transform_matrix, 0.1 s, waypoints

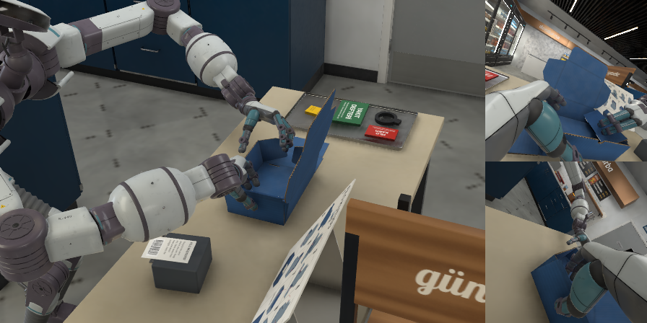R 818 -84 68, 37 31 -87, -28 94 22, 51, tips 22 20 153, 30 91 155, 6 91 155. L 812 126 82, 6 -90 -43, -97 5 -23, 107, tips 21 6 153, 30 -122 154, 6 -121 155. Base. Camera 1119 -1366 1084, -20 80 -57, 98 21 -4
right matrix: -0.885 -0.277 0.375 0.818 -0.161 0.936 0.312 -0.084 -0.437 0.216 -0.873 0.068; gripper: 0.051; thumb: 0.022 0.020 0.153; index: 0.030 0.091 0.155; middle: 0.006 0.091 0.155
left matrix: -0.234 -0.971 0.056 0.812 -0.430 0.052 -0.902 0.126 0.872 -0.235 -0.429 0.082; gripper: 0.107; thumb: 0.021 0.006 0.153; index: 0.030 -0.122 0.154; middle: 0.006 -0.121 0.155
base: 0.000 0.000 0.000

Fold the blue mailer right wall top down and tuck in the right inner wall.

right matrix: -0.883 -0.280 0.376 0.819 -0.171 0.939 0.298 -0.084 -0.437 0.199 -0.877 0.067; gripper: 0.049; thumb: 0.021 0.021 0.153; index: 0.030 0.089 0.155
left matrix: -0.222 -0.973 0.060 0.811 -0.433 0.043 -0.901 0.127 0.874 -0.226 -0.431 0.101; gripper: 0.119; thumb: 0.021 0.019 0.149; index: 0.030 -0.135 0.150; middle: 0.006 -0.135 0.152
